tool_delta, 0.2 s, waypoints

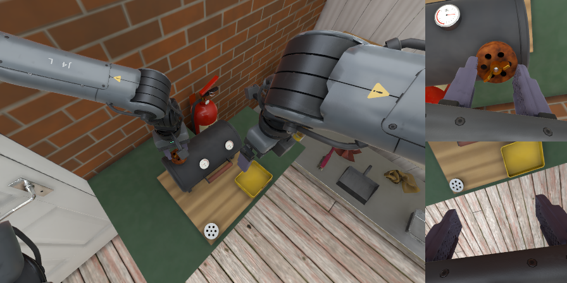R 115 392 202, -3 100 2, 81 1 59, 94. L -121 535 283, 0 100 0, -93 0 -36, 46. Base. Camera 796, 0 85 52, 100 0 0

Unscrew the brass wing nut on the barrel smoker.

R500500500 L500500500500500528460 B500500500
